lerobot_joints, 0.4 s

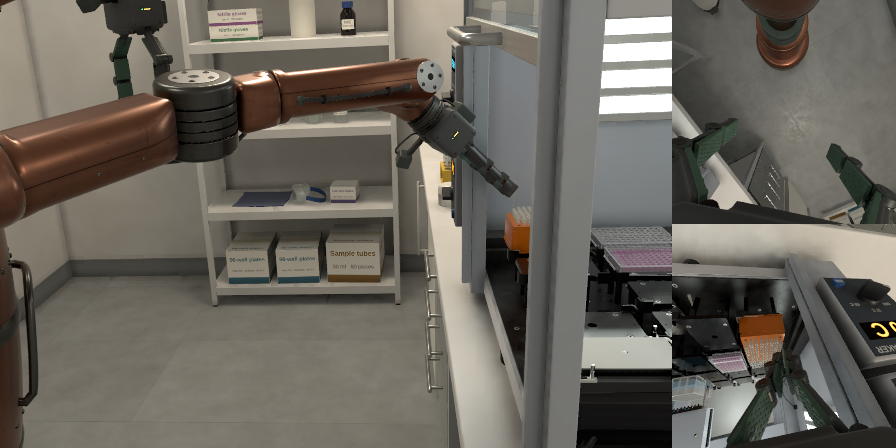R joints 106 2 117 34 68 45 -163, 966 -224 183, 65 -32 -69, 44 90 0, 5. L joints 121 65 -86 90 -59 100 -129, 504 153 349, 0 0 -100, 0 100 0, 138. Torso joints 362. Camera 22 -922 498, 60 74 -31, 76 -64 -5
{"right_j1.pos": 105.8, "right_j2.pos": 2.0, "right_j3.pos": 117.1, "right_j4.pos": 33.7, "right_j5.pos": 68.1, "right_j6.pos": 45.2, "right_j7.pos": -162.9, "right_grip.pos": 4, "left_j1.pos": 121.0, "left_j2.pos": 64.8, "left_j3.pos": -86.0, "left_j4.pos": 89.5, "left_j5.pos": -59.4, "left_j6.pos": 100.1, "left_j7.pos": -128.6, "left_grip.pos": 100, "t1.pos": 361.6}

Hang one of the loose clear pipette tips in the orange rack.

{"right_j1.pos": 105.1, "right_j2.pos": 1.6, "right_j3.pos": 117.3, "right_j4.pos": 34.0, "right_j5.pos": 68.2, "right_j6.pos": 44.2, "right_j7.pos": -162.9, "right_grip.pos": 5, "left_j1.pos": 121.0, "left_j2.pos": 64.7, "left_j3.pos": -86.0, "left_j4.pos": 89.5, "left_j5.pos": -59.4, "left_j6.pos": 100.1, "left_j7.pos": -128.6, "left_grip.pos": 100, "t1.pos": 361.6}
